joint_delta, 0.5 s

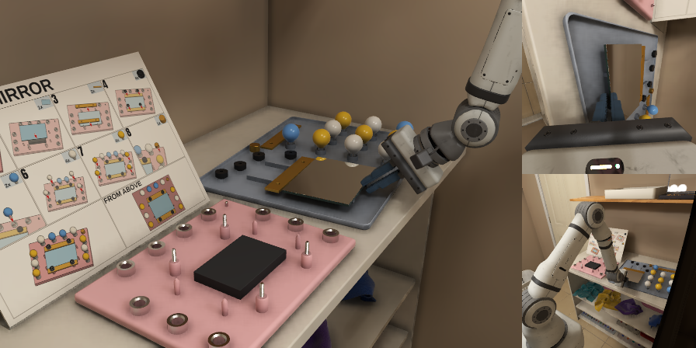R joints 12 42 126 -20 -36 -84, 629 -72 30, 74 5 -67, 67 5 74, 7. Torso joints 510. Base. Camera 315 833 475, 48 -78 -41, -85 -52 0

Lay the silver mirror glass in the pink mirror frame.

R500501496495503503521 B500500500
